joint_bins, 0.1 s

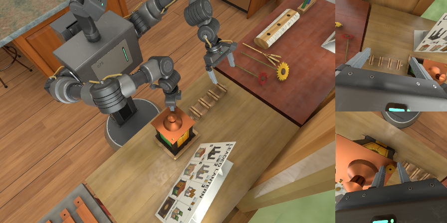R joints 118 -7 -103 91 -73 27 153, 462 52 198, 1 0 -100, -58 81 -1, 34. L joints 138 33 -116 104 -71 12 -25, 589 261 345, 47 0 -88, -6 -100 -3, 110. Torso joints 668. Base. Camera 854 -311 1142, -36 30 -88, 75 66 -8

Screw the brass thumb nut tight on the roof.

131 127 123 129 134 131 93 92 128 128 128 129 128 128 128 254 128 128 128 128
